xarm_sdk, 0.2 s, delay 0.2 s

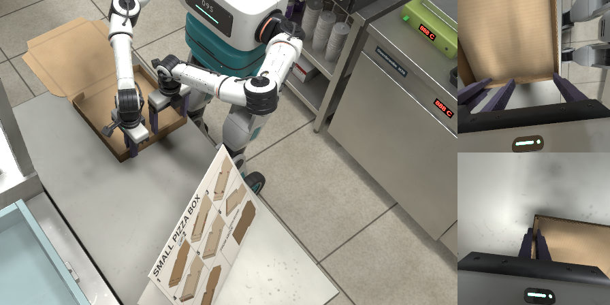R 527 85 890, 0 1 -100, -8 -100 -1, 9. L 379 94 928, 0 0 -100, -100 8 0, 103. Base. Camera 1094 879 2417, -44 -32 -84, -71 70 10
right.set_servo_cartesian([526.8, 85.3, 889.9, -179.6, -0.2, -4.5])
right.set_gripper_position(60)
left.set_servo_cartesian([379.5, 93.7, 927.7, -180.0, 0.1, -94.5])
left.set_gripper_position(687)
base.move(0.0, 0.0, 0.0)

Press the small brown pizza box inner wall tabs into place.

right.set_servo_cartesian([528.2, 84.7, 888.1, -180.1, 0.0, -4.4])
right.set_gripper_position(239)
left.set_servo_cartesian([380.2, 95.1, 906.2, -180.0, 0.1, -94.4])
base.move(0.1, -0.1, 0.0)
